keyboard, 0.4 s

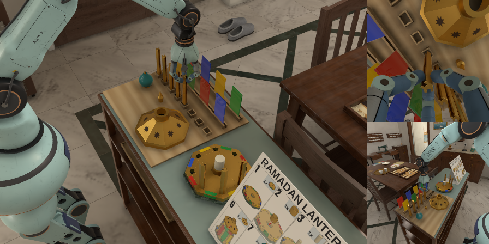R -2 901 1028, 0 100 0, -86 0 51, 10, tips 0 -14 146, 11 6 146, -10 7 146. Base. Camera 1052, -1 74 67, 100 1 0

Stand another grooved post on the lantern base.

> d24 r24 s43 e21 x10
